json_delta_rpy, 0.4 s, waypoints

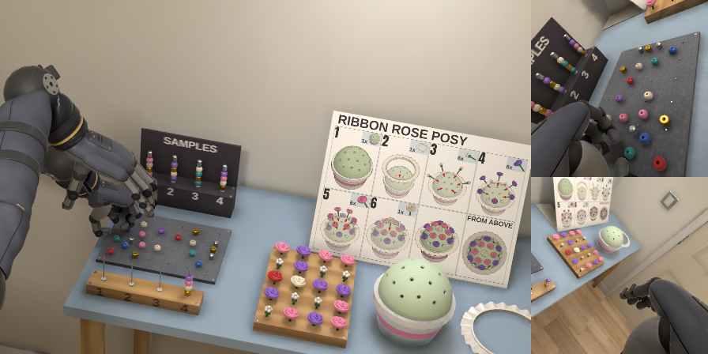R 502 -127 362, 0 0 -100, 100 0 0, 96, tips 15 -12 123, 21 106 124, 4 106 125, -13 107 122, -28 104 102. L 530 227 25, 0 0 -100, -91 -42 0, 9, tips 17 -30 106, 18 -64 108, 7 -44 74, -9 -40 66, -21 -39 60. Camera 459 -1225 1162, 21 81 -56, 98 -17 11

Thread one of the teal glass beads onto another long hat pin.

{"right": {"position": {"x": 0.3, "y": 0.1, "z": -0.1}}, "left": {"position": {"x": 2.0, "y": -1.8, "z": -21.9}, "grip": 0.03, "thumb": {"thumb_x": 0.0, "thumb_y": -4.6, "thumb_z": -0.1}, "index": {"index_x": 0.0, "index_y": 5.4, "index_z": -0.1}, "middle": {"middle_x": 0.0, "middle_y": 0.0, "middle_z": 1.0}, "ring": {"ring_x": -1.0, "ring_y": 0.0, "ring_z": 0.0}, "little": {"little_x": 0.0, "little_y": 0.0, "little_z": -1.0}}}
